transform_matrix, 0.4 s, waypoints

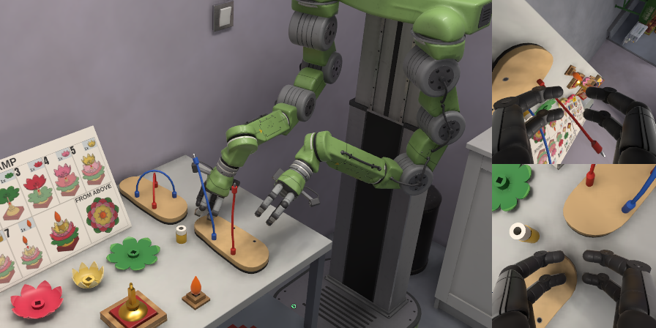R 535 -181 34, 34 -26 -91, -71 -70 -6, 24, tips 19 -20 131, 18 20 131, -18 19 131, -18 -20 130. L 541 54 138, 87 3 -49, 39 56 73, 29, tips 18 23 131, 18 -23 130, -18 -22 131, -18 22 131. Base. Camera 1553 953 1133, -62 -59 -52, -70 71 3
right matrix: 0.622 -0.707 0.336 0.535 -0.662 -0.704 -0.257 -0.181 0.419 -0.062 -0.906 0.034; gripper: 0.024; thumb: 0.019 -0.020 0.131; index: 0.018 0.020 0.131; middle: -0.018 0.019 0.131; ring: -0.018 -0.020 0.130
left matrix: -0.297 0.392 0.871 0.541 0.828 0.560 0.030 0.054 -0.476 0.730 -0.491 0.138; gripper: 0.029; thumb: 0.018 0.023 0.131; index: 0.018 -0.023 0.130; middle: -0.018 -0.022 0.131; ring: -0.018 0.022 0.131
base: 0.000 0.000 0.000

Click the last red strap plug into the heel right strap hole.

right matrix: 0.789 -0.612 0.050 0.560 -0.611 -0.791 -0.041 -0.163 0.065 0.002 -0.998 0.050; thumb: 0.019 -0.019 0.130; index: 0.018 0.019 0.130; ring: -0.018 -0.020 0.131
left matrix: -0.196 0.169 0.966 0.539 0.588 0.808 -0.022 0.034 -0.784 0.564 -0.258 0.160; index: 0.018 -0.022 0.131; ring: -0.018 0.021 0.131
base: -0.001 0.000 0.000
